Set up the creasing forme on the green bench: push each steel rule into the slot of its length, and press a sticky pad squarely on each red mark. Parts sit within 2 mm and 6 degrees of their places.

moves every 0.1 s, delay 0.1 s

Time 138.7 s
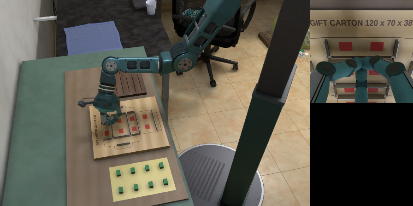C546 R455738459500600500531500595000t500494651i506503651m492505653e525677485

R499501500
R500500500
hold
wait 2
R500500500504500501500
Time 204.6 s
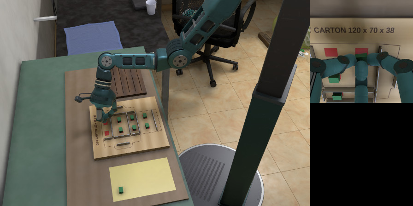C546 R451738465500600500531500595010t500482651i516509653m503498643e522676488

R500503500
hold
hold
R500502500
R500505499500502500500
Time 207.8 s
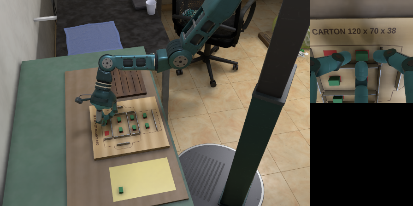C546 R451738464500600500533500595023t500473652i526515653m503498643e522676487

R508496474
R512498461500499500500
R514499452
R516500448
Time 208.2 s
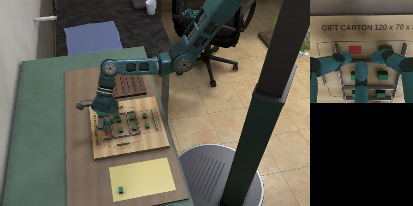C546 R455736452500600500532500595021t500474652i523513653m503498642e524677484

R517501447
R517501447
R516502448
R516503448500499500500
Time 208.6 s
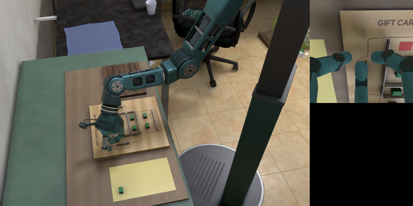C546 R461737429500600500532500595021t500474652i523513653m503498642e526676475

R516503448
R516504447
R515504448
R515504452
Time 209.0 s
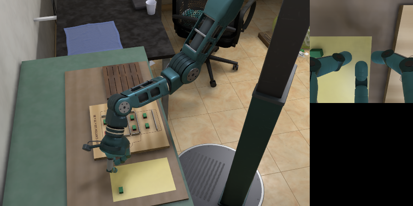C546 R468739405500600501531499595021t500474652i523513653m503498642e525671461

R513504458
R510504468499499501500
R506504478
R503508489
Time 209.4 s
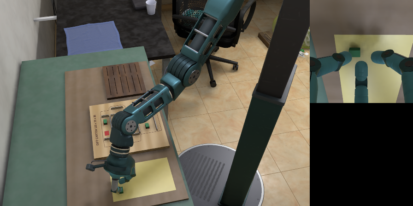C546 R472740391500600501530499595021t500474652i523513653m503498642e524666453

R501512497
R500512501
R500508501
R500504500
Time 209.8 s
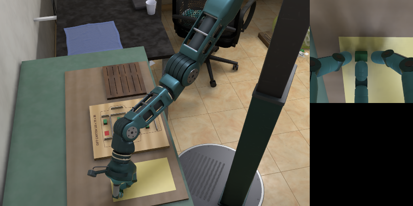C546 R473745390500600500530500595021t500474652i523513653m503498642e522663449

hold
R500500500
hold
Rt500508500i493496499
hold
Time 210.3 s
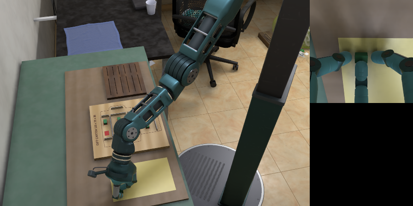C546 R473745390499600500530500595018t500476652i521512653m503498642e522662449

Ri494497500
Rt500504500
Rt500505499i497498500
Rt500506499i495497499
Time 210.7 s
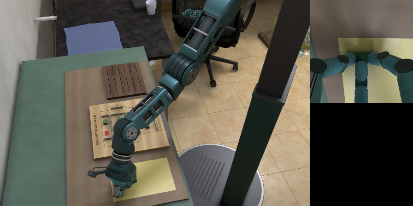C546 R473745390499600500530500595012t500481653i517510653m503498642e522662449

Rt500506498i494496498
Rt500506497i492496497
Rt500506496i491495496
Rt500506495i491495494
hold
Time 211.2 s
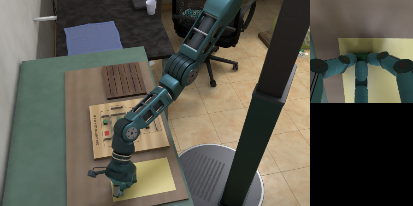C546 R473745390499600500530500595011t500482653i516509653m503498642e522662449

hold
hold
R500495499
R499489500
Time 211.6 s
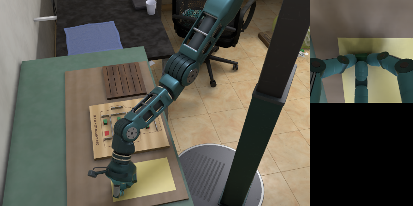C546 R473746390500600500530500595010t500482651i516509652m503498642e522662449

R499483503
R498480507
R496485516
R492492525
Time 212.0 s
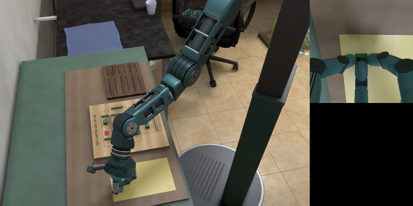C546 R472738391499600500530500595010t500482651i516509652m503498642e525667454

R488496537500500499500
R484496546
R483496551
R484497551
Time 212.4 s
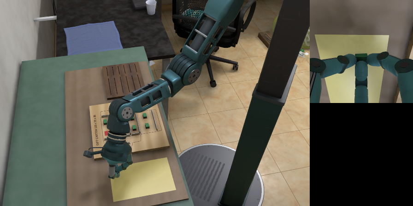C546 R468737405500600500530500595010t500482651i516509652m503498642e526672462

R485498550
R484500551
R483500550
R484501550
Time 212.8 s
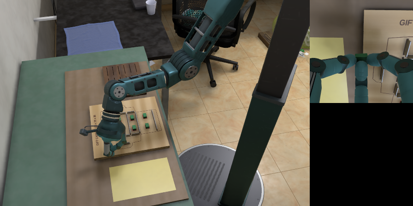C546 R461736429500600499530501595010t500482651i516509652m503498642e526676475

R485502547
R487503541
R490503531
R493503520
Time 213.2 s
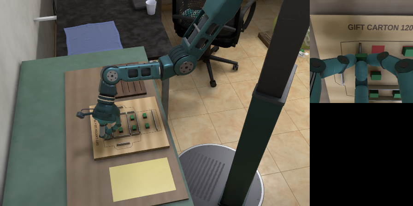C546 R456736446500600499530501595010t500482651i516509652m503498642e525676480

R497506510
R499509503501500500500
R500507500
hold
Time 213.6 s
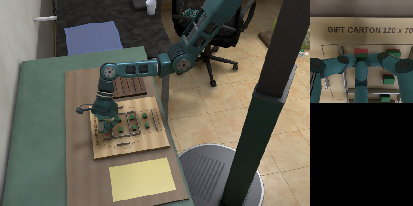C546 R454739451500600500530500595010t500482651i516509652m503498642e523676482

hold
hold
R500503500500501500500
R500505500500502500500
R500505500
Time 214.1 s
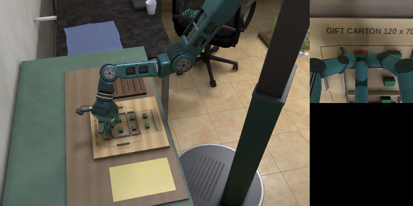C546 R454740451500600500531500595010t500482651i516509652m503498642e523676482

R500504500
R500504500
R500503500
R500503500
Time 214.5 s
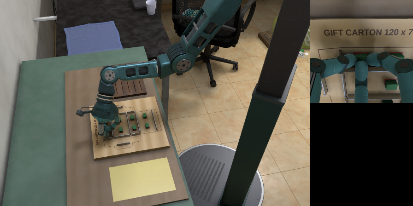C546 R454742451500600500532500595010t500482651i516509652m503498642e523676482

hold
R500502500
Rt500500503i499500502m500500501
Rt500495502i507504501
Rt500492501i507504499
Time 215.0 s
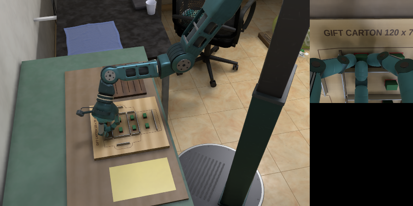C546 R454742451500600500532500595011t500482652i516509652m503498642e523676482

Rt500491498i507504499
Rt500498498i504502499
Rt500503499i501500500
Rt500505500m499501501
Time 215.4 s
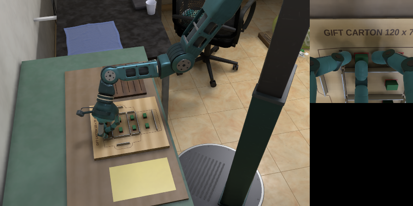C546 R454742451500600500532500595022t500474651i524514651m504498642e523676482

Rt500503500i499499500
Rm498501502
hold
Rm498501502
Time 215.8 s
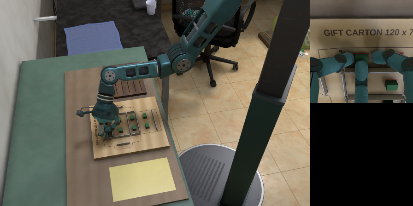C546 R454742451500600500532500595019t500478651i523513651m504498642e523676482

hold
Rm497502503
hold
R500501500
R500497500
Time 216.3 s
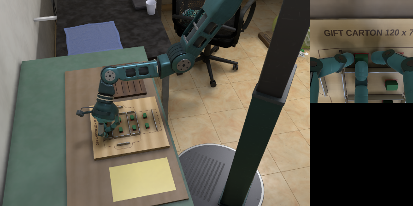C546 R454742451500600500532500595018t500478651i523513651m503498642e523676482

R500491501
R500483501m500500501
R501476501t500498501i499500501m502499499
R508471501500499500500m502499498
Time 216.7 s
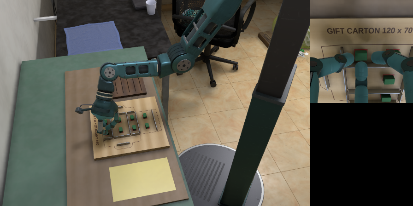C546 R454737451500600500532500595017t500478651i523513651m501499645e524676482

R513469502t500497501
R511480502
hold
hold
